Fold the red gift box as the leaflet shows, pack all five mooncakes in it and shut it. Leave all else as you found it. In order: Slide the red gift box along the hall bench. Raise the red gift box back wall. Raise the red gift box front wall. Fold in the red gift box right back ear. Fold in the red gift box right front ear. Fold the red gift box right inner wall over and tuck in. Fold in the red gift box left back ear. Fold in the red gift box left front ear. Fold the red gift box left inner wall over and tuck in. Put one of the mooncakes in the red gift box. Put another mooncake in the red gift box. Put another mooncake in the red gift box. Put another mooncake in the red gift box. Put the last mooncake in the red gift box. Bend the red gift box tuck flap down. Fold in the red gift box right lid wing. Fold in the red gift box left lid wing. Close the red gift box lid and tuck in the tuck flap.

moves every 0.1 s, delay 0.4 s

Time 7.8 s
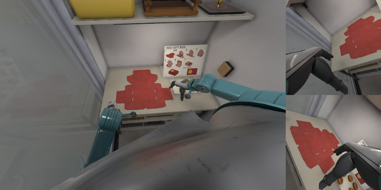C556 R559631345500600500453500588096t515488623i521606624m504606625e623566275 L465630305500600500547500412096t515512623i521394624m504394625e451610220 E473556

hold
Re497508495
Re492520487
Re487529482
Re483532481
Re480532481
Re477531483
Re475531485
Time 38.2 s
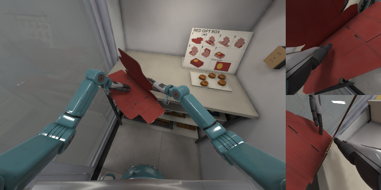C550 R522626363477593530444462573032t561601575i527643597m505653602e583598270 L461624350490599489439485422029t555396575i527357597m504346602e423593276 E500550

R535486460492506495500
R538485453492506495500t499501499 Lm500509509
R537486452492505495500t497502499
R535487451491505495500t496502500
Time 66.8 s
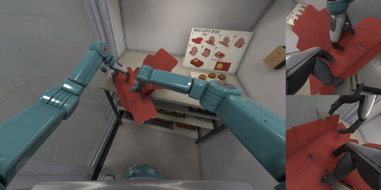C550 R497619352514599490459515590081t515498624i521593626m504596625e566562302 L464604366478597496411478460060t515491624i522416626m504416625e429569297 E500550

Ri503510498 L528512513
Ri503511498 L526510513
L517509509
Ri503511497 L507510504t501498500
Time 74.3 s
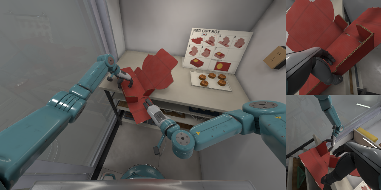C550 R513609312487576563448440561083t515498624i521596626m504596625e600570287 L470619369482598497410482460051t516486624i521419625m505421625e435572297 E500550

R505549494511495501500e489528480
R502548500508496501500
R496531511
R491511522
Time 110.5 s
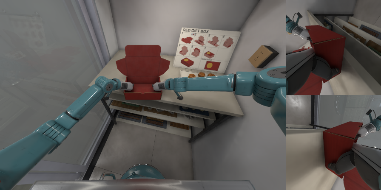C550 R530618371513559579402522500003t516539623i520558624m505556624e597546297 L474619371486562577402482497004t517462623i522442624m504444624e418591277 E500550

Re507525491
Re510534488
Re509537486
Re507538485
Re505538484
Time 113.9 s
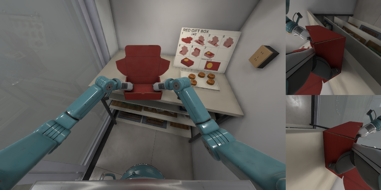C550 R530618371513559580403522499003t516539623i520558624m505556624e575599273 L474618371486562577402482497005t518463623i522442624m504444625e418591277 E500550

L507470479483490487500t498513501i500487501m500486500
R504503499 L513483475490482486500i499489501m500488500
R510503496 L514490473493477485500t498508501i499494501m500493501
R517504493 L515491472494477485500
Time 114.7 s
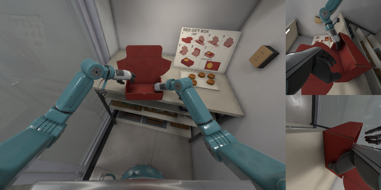C550 R533617370513558580403523500003t517539623i520558624m505556624e576599271 L479596355501588547405516472034t516477624i521428625m504428625e415587279 E500550

R523503490 L481482488494477485500
R519503491 L477481490493477486500
R512503495 L475481490493477486500
R505503498501500500500 L477483491495479487500
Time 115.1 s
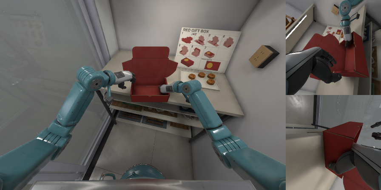C550 R542618366513558580403522500003t517539623i520558624m505556624e583600267 L481591345505591541426531441036t515478624i521428625m504427625e419595272 E500550

L486490495497487492500
hold
L500500501
hold
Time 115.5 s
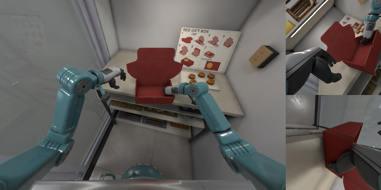C550 R548618363513558580403522500003t517539623i520558624m505556624e589600263 L472582340513593535457537418036t515478624i521428625m504427625e422599267 E500550

hold
hold
L501500500
L501500499
hold
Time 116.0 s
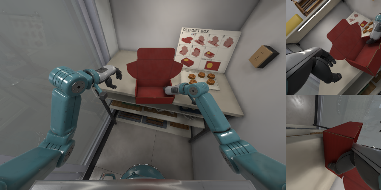C550 R548618363513558580403522500003t517539623i520558624m505556624e589600263 L470581339514593535466538414036t515478624i521428625m504427625e423600267 E500550

L500500500
hold
Rt502527487
B505501502
B517504508
B532507516
R500504503 B544510522
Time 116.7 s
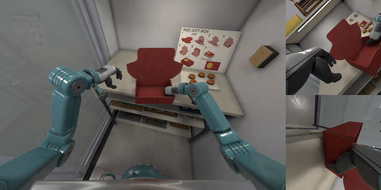C550 R548618363513558580403522500003t517539623i520558624m505556624e589600263 L470581339514593535465538414036t515478624i521428625m504427625e423600267 E500550

B550511525
B550511524
B543509521
B531507515
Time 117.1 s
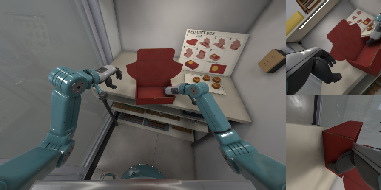C550 R548618363513558581402522499003t516539623i520558624m505556624e590600260 L470580339514593535465538414036t515478624i521428625m504427625e423600265 E500550

B515503508
hold
hold
hold
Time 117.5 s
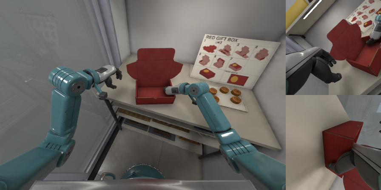C550 R548618363512559580402522499003t516539623i520558624m505556624e590600260 L470581339514593535465537414036t515478624i521428625m504427625e423600265 E500550

hold
hold
hold
R500500500500500500500
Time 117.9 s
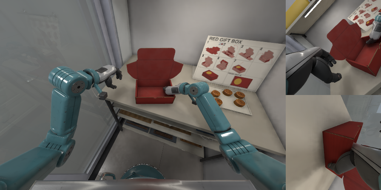C550 R548618363513558580402522499003t516539623i520558624m505556624e589600264 L470581339514593535465538414036t515478624i521428625m504427625e422600267 E500550

hold
hold
hold
hold
Rt501516494i500490496m500496498
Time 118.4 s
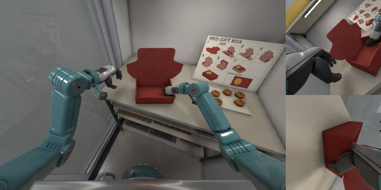C550 R548618363513559580402522499003t516539623i520558624m505556624e589600263 L470581339514593535465537414036t515478624i521428625m504427625e423600266 E500550

Rt500501500i500499500m500499500
Rt500499500i500501500m500501500
Rt500499500i500502500m500502500
Rt500499500i500502500m500502500
Rt500498500i500502500m500503500
Rt499490500i500508500m500508500
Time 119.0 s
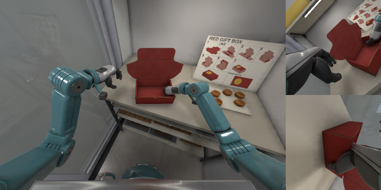C550 R548618363513559580402522499006t516537624i520559625m505557624e589600263 L470581339514593535465538414036t515478624i521428625m504427625e423600267 E500550

Rt499482500i500514500m500514501
Rt499474499i501518500m500517501
Rt499476500i501519501m500519501
Rt500486500i501514500m499515500
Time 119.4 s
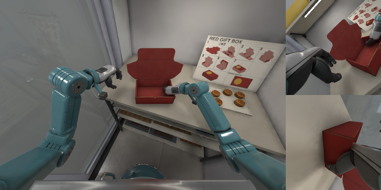C550 R548618363513559580402522499011t516535624i520562625m505560624e589600263 L470581339514593535465537414036t515478624i521428625m504427625e423600267 E500550

Rt500495501i500507500
hold
hold
R500495499497500503500t500501500
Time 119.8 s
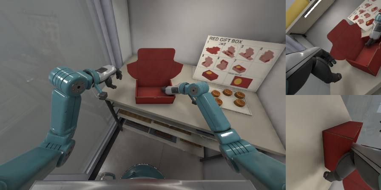C550 R548618363513559580403522500058t515508624i521583626m505580625e589600263 L470581339514593535465537414036t515478624i521428625m504427625e423600267 E500550

R500484498491500509500
R500474496486501512500
R500470494483501511500
R500469492482501509500
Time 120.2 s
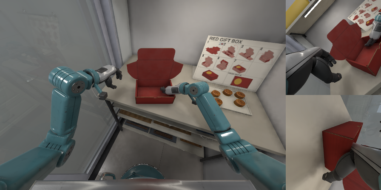C550 R548618363513559580402522499066t515506624i521587625m504587625e589600263 L470581339514593535465537414036t515478624i521428625m504427625e423600267 E500550

R500469491482501508500
R503474490485506508500
R509483489490516508500
R514491488495525508500e501512484
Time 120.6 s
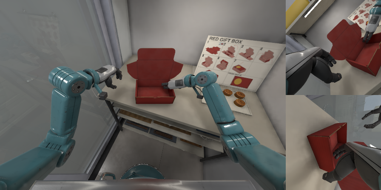C550 R548607360503576565400506498065t515507624i521587625m504587625e590595269 L470581339514593535465538414036t515478624i521428625m504427625e423600267 E500550

R516494488497528508500e499516480
R516494489497529508500e497514481
R517493490497529508500e496512484
R520494492497528508500e495510487
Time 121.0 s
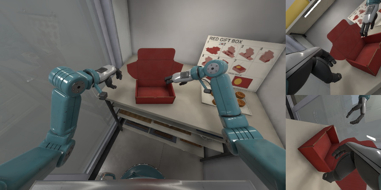C550 R550598355502587549401495513065t515507624i521587625m504587625e591591274 L470581339514593535465537414036t515478624i521428625m504427625e423600266 E500550

R525497496496528508500e494509490
R529499500496529508500
R533500502497529508500
R536501504497528508500
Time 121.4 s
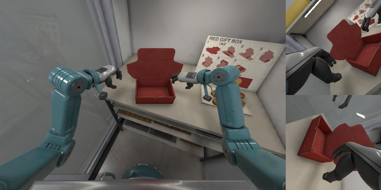C550 R558596350511590543417485553065t515507624i521587625m504587625e590597266 L470581339514593535465537414036t515478624i521428625m504427625e423600267 E500550

R537502505497528508500
R537502505497528508500
R537502505497528507500
R538501505496529507500
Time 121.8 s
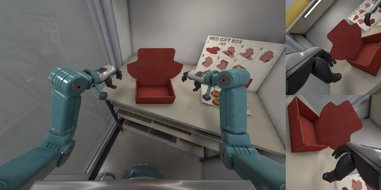C550 R571595350516593532448480583065t515507624i521587625m504587625e588600263 L470581339514593535465537414036t515478624i521428625m504427625e423600267 E500550

R538501505496529508500
R538502505497528508500
R538503505497528507500
R539507505497528507500
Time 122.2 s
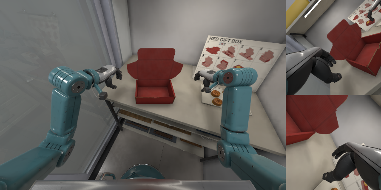C550 R587596352515597520489481598065t515507624i521587625m504587625e586601264 L470581339514593535465538414036t515478624i521428625m504427625e423600267 E500550

R541515505497528507500
R543525505497528508500
R545533506497528508500
R537530504497523506500
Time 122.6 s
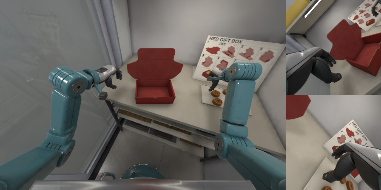C550 R603598353510599510532488594065t515507624i521587625m504587625e585598269 L470581339514593535465538414036t515478624i521428625m504427625e423600267 E500550

R520517502499512502500
hold
R500500500500500499500
hold
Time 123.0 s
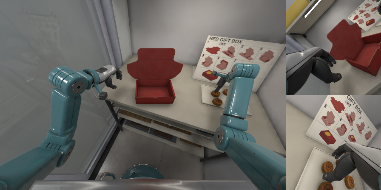C550 R621609355500600503568498573065t515507624i521587625m504587625e585594274 L470581339514593535465538414036t515478624i521428625m504427625e423600266 E500550

hold
hold
hold
R501500499
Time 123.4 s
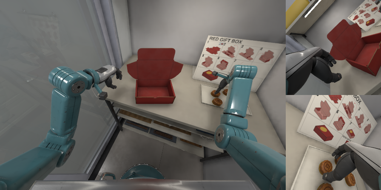C550 R624611356499600502573499569065t515507624i521587625m504587625e586593275 L470581339514593535465537414036t515478624i521428625m504427625e423600267 E500550

R501499498
hold
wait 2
R499513501t500505500i500494500m500495500
R499525501
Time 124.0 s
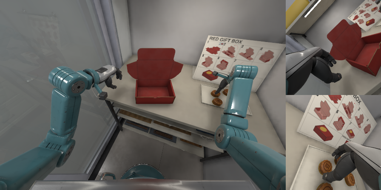C550 R624611355499600502572499569065t515507624i521587625m504587625e586593275 L470581339514593535465537414036t515478624i521428625m504427625e423600267 E500550

R499523501t500505500m500495500
R500514500t500504500i500495500m500495500
R500506500t500504500i500495500m500495500
Rt500504500i500495500m500495500
Rt500504500i500495500m500495500
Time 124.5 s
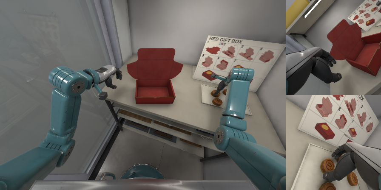C550 R624616355499600502572499569058t515510624i521583625m504583625e585595274 L470581339514593535465537414036t515478624i521428625m504427625e423600267 E500550

Rt500499500i500495500m500495500
Rt500502500i500499500m501500500
Rt500507500i500498500
Rt500509500m500501500
